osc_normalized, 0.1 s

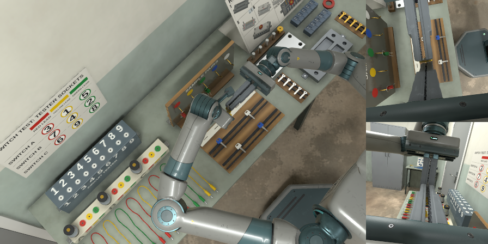R 568 51 353, 0 100 0, 100 0 0, 6. L 568 80 314, 0 -36 -93, -100 1 0, 1. Base. Camera 185 508 1813, 30 -19 -94, -71 -70 -8

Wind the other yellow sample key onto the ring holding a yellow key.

[0.000, 0.000, 0.000, 0.000, 0.000, 0.000, 1.00, -0.002, 0.001, -0.011, -0.180, 0.007, -0.003, 1.00, 0.000, 0.000, 0.000]
